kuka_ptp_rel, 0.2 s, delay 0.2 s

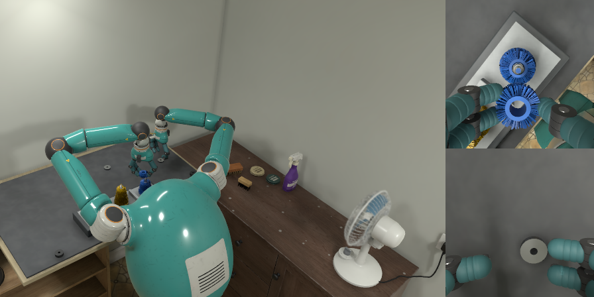R joints 99 80 -69 100 -80 90 -133, 502 -297 62, -1 2 -100, 100 -5 -1, 43, tips 0 -31 130, 12 29 131, -12 29 131. L joints 131 38 -64 117 -70 87 -33, 299 -65 184, 10 -15 -98, -82 -58 1, 28, tips 0 23 145, 12 -22 147, -12 -22 146. Torso joints 431. Base. Camera -915 769 1323, 57 -61 -56, -67 -73 11

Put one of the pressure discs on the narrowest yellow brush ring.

R: PTP_REL {A1 -0.27, A2 -0.38, A3 -0.31, A4 -0.89, A5 -0.57, A6 -0.03, A7 -0.23}
R: GRIP(42.9)
L: GRIP(13.5)
